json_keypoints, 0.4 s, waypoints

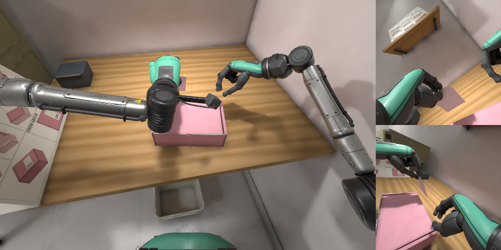R 566 -119 142, -5 46 -89, 70 65 29, 11, tips 15 34 124, 23 60 126, 6 60 125, -10 40 66, -21 39 59. L 551 40 201, 67 2 -74, -74 -3 -67, 0, tips 14 -43 123, 23 -53 125, 6 -52 125, -10 -43 56, -22 -42 51. Base. Head 0 44. Camera 132 0 497, 63 0 -78, 0 -100 0
{"right": {"points": [572.4, -173.6, 248.7, 555.2, -128.7, 137.7, 577.2, -108.6, 146.8], "thumb": [15.4, 33.9, 124.3], "index": [23.3, 59.9, 125.8], "middle": [6.4, 60.2, 125.4], "ring": [-9.9, 39.9, 66.0], "little": [-21.0, 39.3, 59.4]}, "left": {"points": [469.8, 37.0, 289.6, 543.1, 39.6, 194.1, 557.9, 40.1, 207.6], "thumb": [13.6, -43.4, 123.4], "index": [23.3, -53.0, 124.9], "middle": [5.6, -52.5, 124.7], "ring": [-9.9, -43.0, 55.5], "little": [-21.8, -41.8, 50.5]}, "base": [0.0, 0.0, 0.000], "head": [-0.002, 0.776]}

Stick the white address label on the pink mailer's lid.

{"right": {"points": [572.3, -173.6, 248.7, 555.0, -128.7, 137.7, 577.2, -108.3, 146.9], "thumb": [15.4, 33.7, 124.4], "index": [23.3, 60.1, 125.8], "middle": [6.4, 60.4, 125.5], "ring": [-10.0, 39.9, 66.5], "little": [-21.4, 39.4, 59.8]}, "left": {"points": [439.0, -27.8, 272.9, 512.4, -26.8, 177.4, 527.1, -26.6, 190.9], "thumb": [16.6, -72.4, 108.4], "index": [20.2, -39.2, 118.7], "middle": [4.6, -36.6, 115.6], "ring": [-10.2, -42.5, 56.1], "little": [-21.2, -40.9, 51.3]}, "base": [0.0, -0.2, 0.000]}
